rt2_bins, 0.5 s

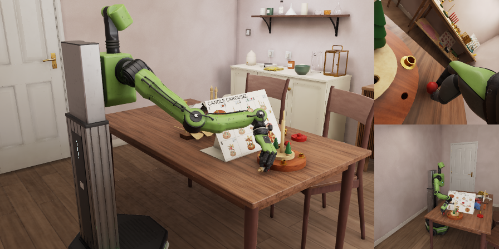R 403 -645 30, -26 4 -96, -19 -98 1, 2, tips 15 34 124, 16 58 126, 7 44 65, -10 41 58. Base. Camera -698 -1597 672, 56 77 -30, 80 -60 -2

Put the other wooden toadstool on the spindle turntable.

0 128 129 147 127 132 128 255 128 128 128 128 128 128 128 128 128 128 129 127 128 128 128
